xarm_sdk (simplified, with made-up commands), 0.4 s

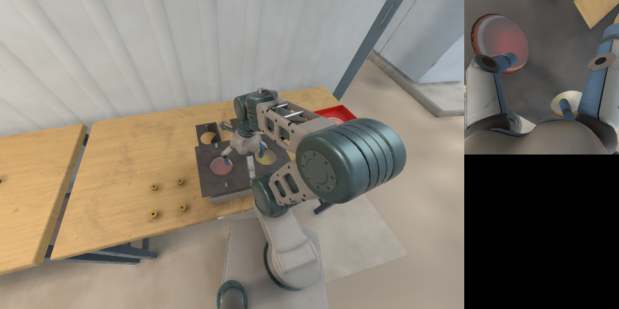R 385 173 122, 0 0 -100, 36 -93 0, 124, tips 0 -71 157, 124 0 138, 0 71 158, -124 0 138. Base. Head 7 55. Camera 11 173 685, 56 7 -82, 13 -99 0
arm.set_servo_cartesian([385.0, 173.1, 122.0, 179.9, -0.1, 20.9])
arm.set_gripper_position(655)
arm.move_thumb(0.0, -71.4, 157.2)
arm.move_index(123.9, 0.0, 138.3)
arm.move_middle(0.0, 71.2, 157.7)
arm.move_ring(-124.0, 0.0, 138.2)
base.move(0.0, 0.0, 0.0)
head.move(7.5, 55.3)

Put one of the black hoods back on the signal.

arm.set_servo_cartesian([402.1, 173.4, 148.9, 179.9, -0.1, 26.9])
arm.set_gripper_position(661)
arm.move_thumb(0.0, -71.8, 157.1)
arm.move_index(124.0, 0.0, 138.2)
arm.move_middle(0.0, 72.0, 157.6)
head.move(7.4, 55.3)
